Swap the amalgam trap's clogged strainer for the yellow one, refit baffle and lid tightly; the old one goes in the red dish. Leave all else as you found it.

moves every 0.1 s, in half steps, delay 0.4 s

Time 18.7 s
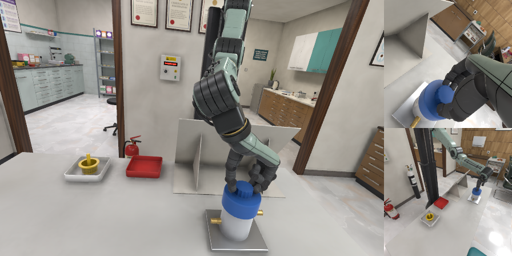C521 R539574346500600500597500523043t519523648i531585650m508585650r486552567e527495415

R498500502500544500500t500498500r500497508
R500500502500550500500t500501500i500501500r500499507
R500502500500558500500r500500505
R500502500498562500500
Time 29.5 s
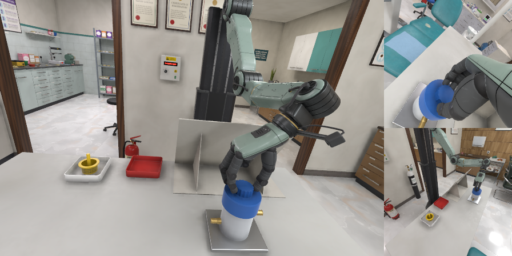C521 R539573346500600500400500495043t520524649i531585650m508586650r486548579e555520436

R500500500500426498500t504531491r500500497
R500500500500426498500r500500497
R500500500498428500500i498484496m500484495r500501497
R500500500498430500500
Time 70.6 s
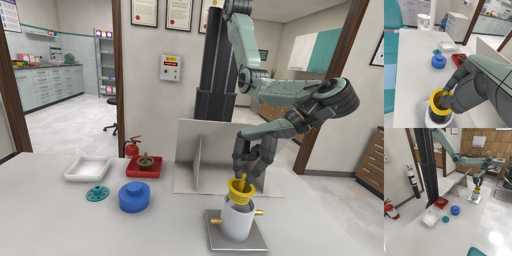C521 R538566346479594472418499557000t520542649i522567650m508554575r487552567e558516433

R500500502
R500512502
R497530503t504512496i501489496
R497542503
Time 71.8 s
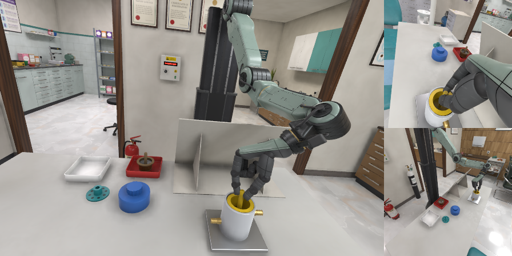C521 R539580347480594472418500557000t523542648i522567650m508554575r487552567e559515432

Rt500509497i501491497
R500500500500498500500t500503499i500497499
Rt501500500i500501500
hold
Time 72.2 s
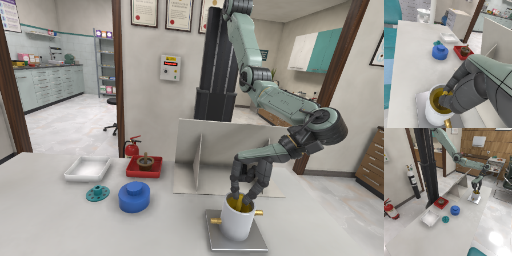C521 R539582347480594472418500557000t522541648i522567650m508554575r487552567e559514431

R500498500t500499500i500501500
R498494500i500501500
R490476500t500497500i500503500
R478458501502498500500t499494500i499508500m500499503r500499503
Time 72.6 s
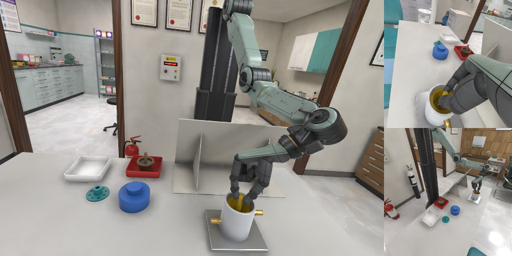C521 R539582347480594472417500556002t522540649i522568650m508554575r487552567e559515432

R443464503503494497500t498491500i498511500m500499505r500499506
R408480503505490497500t498489500i498512500m500499510r500499506
R390490505505488497500t498489500i498512500m500501506r500499507
R391492507503486497500t499489500i499511500m500500503r500499506
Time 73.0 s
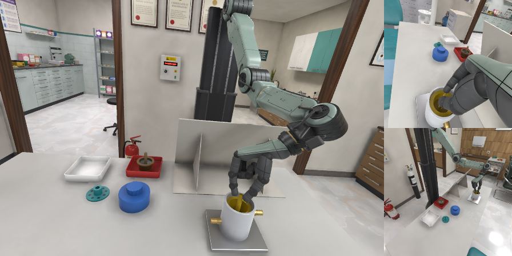C521 R537579347480594472417500556005t522538649i522570650m508554575r487552567e559516432

R392494514504486499500i500508500m499500503r500498505
R395494518504486499500t500497500m499500503
R396494522502486500500m500500505
R395496526502486502500m500500503
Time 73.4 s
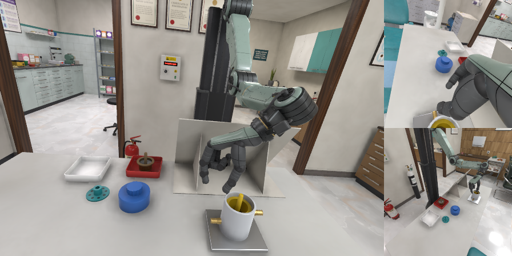C521 R518574348486596474413500549025t520525649i519586650m509553584r487550576e550520436

R394498528500486502500
R396500528500486500500
R396498528502486500500
R396496528502484502500
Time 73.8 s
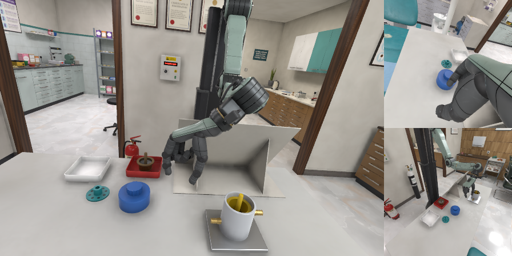C521 R494573352490596475408500539033t520520649i520592650m508552588r487548579e539525442

R398498528500484502500
R398502528500486500500
R398512530500488500500
R402526531498488502500
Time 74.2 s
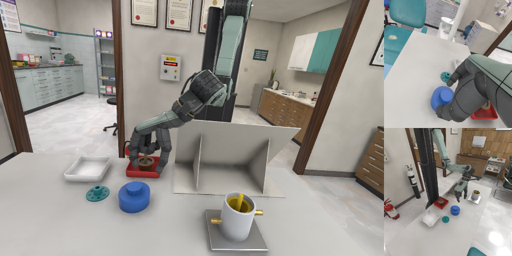C521 R471573358494597476404501528033t520520649i520592650m508552589r487548579e530528449

R413548532495492503500
R428566533492496502500
R447580529490498502500
R465586525488502503500
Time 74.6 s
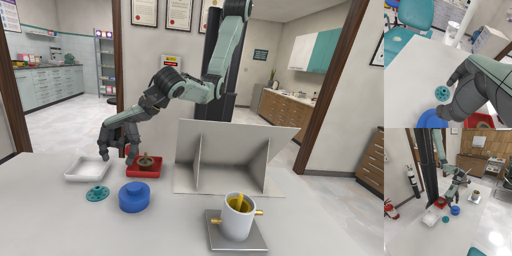C521 R448574365497597476401501517033t520520649i520592650m508552589r487548579e521528453

R482574519490504502500
R492554512492504502500
R499530506
hold
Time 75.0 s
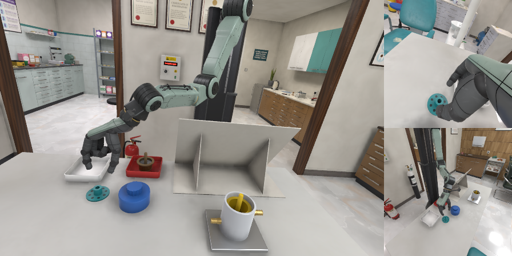C521 R433589371497596471401501513033t520520649i520592650m508552589r487548579e515529458

R502500500
hold
R500502498t500502500i500498500
R500510492t500505500i500494500
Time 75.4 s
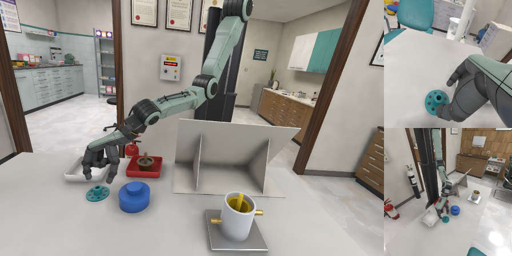C521 R431599373496594467401501515033t520520649i520592650m508552589r487548579e514530460

R501516485498500502500t500505500
R501524485t500505500i500494500
R500528490t500504500i500494500
R499524494t499504500i500494500
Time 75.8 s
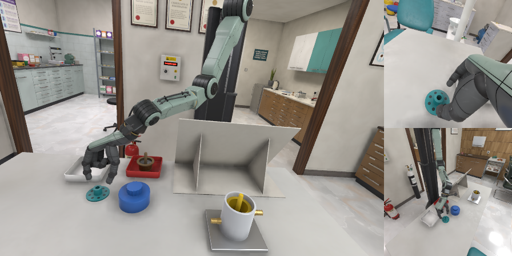C521 R431600373495594467401501516032t520521649i520591650m508552589r487548579e514530460

R500516498t499504500i500494500
R500508500t500505500i501494500
Rt500505500i501494500
R500500500t500505500i501494500
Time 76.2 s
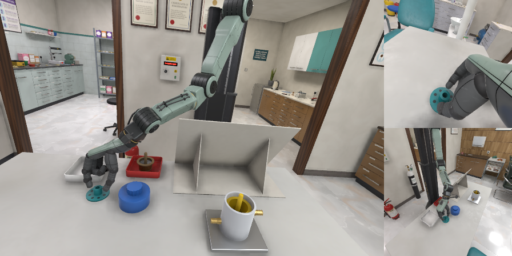C521 R431605370494594466401500515022t520527649i520583650m508552589r487548579e513528456

Rt500505500i500494500
Rt500501500i500498500
Rt501505499i501494498m500500499r500500499
Rt501510497i502490496m500500496r500500497
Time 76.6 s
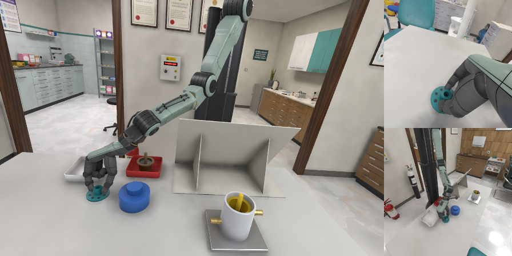C521 R431607370494594466401500516013t519532649i521576651m508552589r487548579e512527455

Rt501514496i502487495r500500496
Rm500500496
Rm500500496r500500497
R500494500i502487497m500500496r500500497
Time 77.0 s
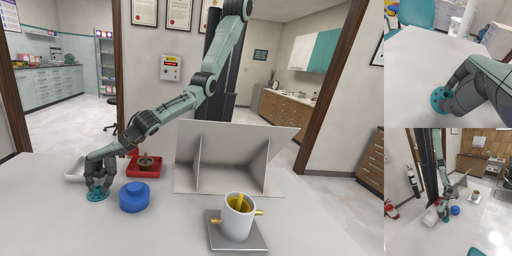C521 R431607370494594466401500516011t520533649i521574650m508553589r487548579e512527455

R500472500m500500496r500500497
R502448500500502500500m500500496r500501497
R507426496500504500500r500501497
R515412493m500500497r500501497
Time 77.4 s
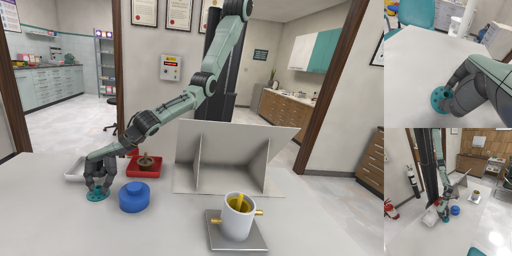C521 R431607370494594466401500516010t520534649i521573650m508553583r487548574e512527455

R531410485500502500500
R546412475m500501498r500501498
R557418471502502500500
R567426468502504500500
